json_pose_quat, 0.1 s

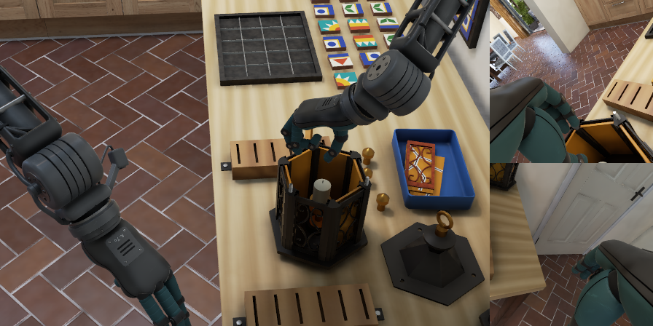R 265 -260 1005, 1 0 -100, 98 17 1, 96, tips 15 -12 123, 21 106 124, 4 106 125, -13 107 122. L 192 125 1004, -6 -2 -100, 91 41 -6, 36, tips 15 -22 124, 24 -72 125, 7 -72 125, -10 -40 66. Base. Camera 733 -499 1752, -55 47 -69, 65 76 0
{"right": {"position": [0.265, -0.260, 1.005], "rotation": [0.002, 0.643, 0.766, 0.004], "gripper": 0.096, "thumb": [0.015, -0.012, 0.123], "index": [0.021, 0.106, 0.124], "middle": [0.004, 0.106, 0.125], "ring": [-0.013, 0.107, 0.122]}, "left": {"position": [0.192, 0.125, 1.004], "rotation": [0.018, -0.545, -0.838, 0.023], "gripper": 0.036, "thumb": [0.015, -0.022, 0.124], "index": [0.024, -0.072, 0.125], "middle": [0.007, -0.072, 0.125], "ring": [-0.010, -0.040, 0.066]}, "base": [0.000, 0.000, 0.000]}

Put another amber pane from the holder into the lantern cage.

{"left": {"position": [0.186, 0.132, 1.004], "rotation": [0.012, -0.473, -0.880, 0.025], "index": [0.024, -0.073, 0.125]}}
